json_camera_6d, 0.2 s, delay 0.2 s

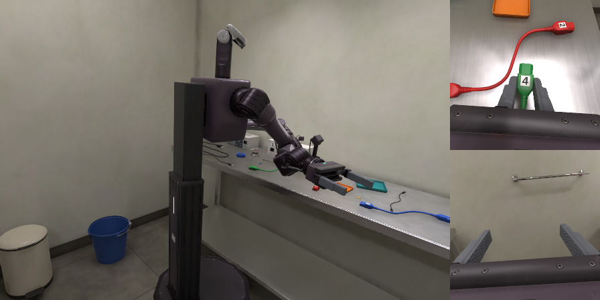R 343 96 683, 52 32 -80, -85 7 -52, 110. L 427 102 1462, 37 89 -28, -77 12 -62, 25. Base. Camera 506, 6 -96 -26
{"right": {"position": [0.343, 0.096, 0.683], "rotation": [0.113, -0.946, -0.305, -0.849, 0.067, -0.524], "gripper": 0.110}, "left": {"position": [0.427, 0.102, 1.462], "rotation": [0.519, -0.448, -0.728, -0.772, 0.121, -0.624], "gripper": 0.025}, "base": [0.000, 0.000, 0.000]}

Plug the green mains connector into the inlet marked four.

{"right": {"position": [0.343, 0.096, 0.683], "rotation": [0.112, -0.946, -0.305, -0.849, 0.068, -0.523], "gripper": 0.110}, "left": {"position": [0.426, 0.086, 1.460], "rotation": [0.518, -0.448, -0.728, -0.772, 0.121, -0.624], "gripper": 0.000}, "base": [0.000, 0.000, 0.000]}
